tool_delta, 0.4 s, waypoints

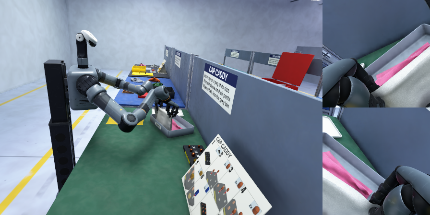R 106 517 1311, -1 100 0, 89 1 46, 0, tips 16 35 122, 24 48 124, 6 54 121, -14 43 57. L 12 528 1472, 0 100 0, -89 0 -45, 0, tips 17 -36 124, 24 -50 125, 6 -48 125, -14 -42 56. Base. Camera 665, 2 33 94, 100 -6 0

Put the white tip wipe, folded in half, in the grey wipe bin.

R500569543499500495501t503513495i499489496m500500500r500499500 L499431546500500495500t504467484i498517492m500515491r500500500 B500500500
